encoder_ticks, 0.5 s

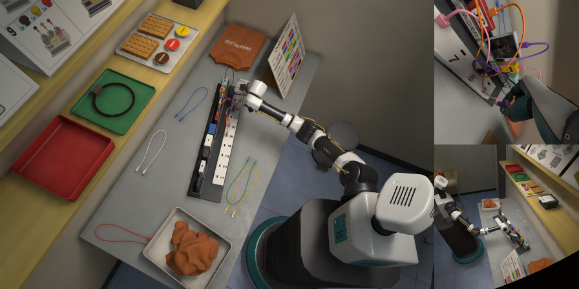R joints 27 53 65 20 -65 -19, 439 -742 128, -25 -55 -79, 96 -21 -16, 0, tips 14 37 124, 16 55 125, 7 45 63, -11 43 56, -22 42 51. Torso joints 355. Base. Camera 495 220 1352, 4 -45 -89, -99 -12 2
2360,2648,2786,2273,1312,1831,0,14,37,124,16,55,125,7,45,63,-11,43,56,-22,42,51,355,0,0,2048

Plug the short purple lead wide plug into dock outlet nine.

2383,2638,2694,2422,1506,1721,0,16,50,120,18,42,120,7,45,63,-10,43,56,-22,42,51,355,0,0,2048
